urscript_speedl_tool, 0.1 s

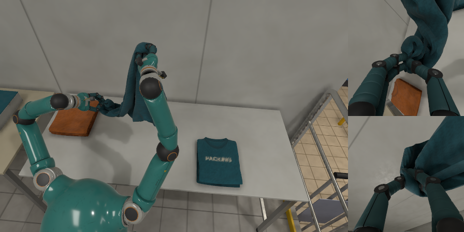R -90 491 798, -14 -3 99, -60 80 -6, 0, tips 0 0 145, 12 10 149, -12 18 143. L -349 845 843, 51 60 62, 16 64 -75, 0, tips 0 8 145, 12 -5 147, -12 -3 146. Base. Camera 1332, 3 74 67, 100 -4 0

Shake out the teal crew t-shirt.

speedl(in_tool([-0.146, -0.075, 0.026, 0.33, -0.31, 0.21]), a=5) # right
rq_move(254) # right
set_thumb([0.000, 0.000, 0.000]) # right
set_index([0.000, 0.000, 0.000]) # right
set_middle([0.000, 0.000, 0.000]) # right
speedl(in_tool([0.034, 0.045, 0.052, -0.03, 0.22, -0.04]), a=5) # left
rq_move(255) # left
set_thumb([0.000, 0.000, 0.000]) # left
set_index([0.000, 0.000, 0.000]) # left
set_middle([0.000, 0.000, 0.000]) # left
set_base([0.000, 0.000, 0.00])
